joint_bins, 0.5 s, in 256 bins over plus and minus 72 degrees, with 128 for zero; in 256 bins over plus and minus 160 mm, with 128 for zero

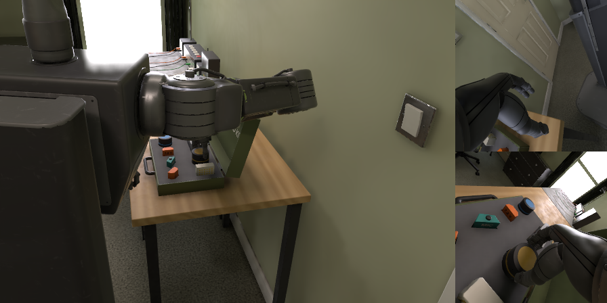R joints 82 47 -113 96 50 -29 43, 559 -176 883, 4 -2 -100, 85 53 2, 52, tips 13 7 105, 20 72 106, 5 71 105, -8 34 53, -18 33 47. L joints 71 38 -98 129 83 -48 -33, 279 -1 937, 3 -5 -100, 45 89 -3, 59, tips 13 -4 105, 20 -75 105, 5 -75 106, -9 -34 56, -18 -33 50. Torso joints 783. Base. Camera -505 -296 1485, 87 3 -49, 5 -100 4

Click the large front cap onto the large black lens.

128 128 128 128 128 128 128 118 128 128 128 128 128 128 128 128 128 128 128 125 128 128 125 128 128 128 128 128 128 128 184 128 128 128 128 128 128 128 128 128 128 128 128 128 128 128 128 128 128 128
